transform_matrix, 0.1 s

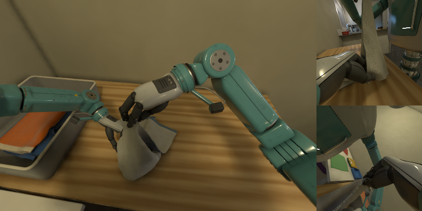R 346 91 317, -9 57 -82, -57 64 51, 0, tips 16 39 125, 22 51 126, 5 49 125. L 385 177 81, -58 -18 -80, -7 98 -17, 0, tips 14 -38 125, 22 -50 126, 4 -52 126. Base. Head 6 46. Camera 151 8 577, 69 7 -72, 10 -99 0
right matrix: -0.818 -0.568 -0.093 0.346 -0.512 0.644 0.569 0.091 -0.263 0.513 -0.817 0.317; gripper: 0.000; thumb: 0.016 0.039 0.125; index: 0.022 0.051 0.126; middle: 0.005 0.049 0.125
left matrix: -0.813 -0.071 -0.577 0.385 0.042 0.983 -0.180 0.177 0.580 -0.171 -0.796 0.081; gripper: 0.000; thumb: 0.014 -0.038 0.125; index: 0.022 -0.050 0.126; middle: 0.004 -0.052 0.126
base: 0.000 0.000 0.000
head: 0.101 0.800

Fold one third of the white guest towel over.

right matrix: -0.849 -0.525 -0.062 0.360 -0.458 0.673 0.581 0.073 -0.263 0.521 -0.812 0.320; thumb: 0.019 0.071 0.111; index: 0.019 0.030 0.116; middle: 0.005 0.041 0.120
left matrix: -0.838 -0.140 -0.527 0.397 -0.013 0.971 -0.237 0.182 0.546 -0.192 -0.816 0.097; thumb: 0.019 -0.071 0.110; index: 0.018 -0.029 0.115; middle: 0.005 -0.041 0.119
head: 0.100 0.799
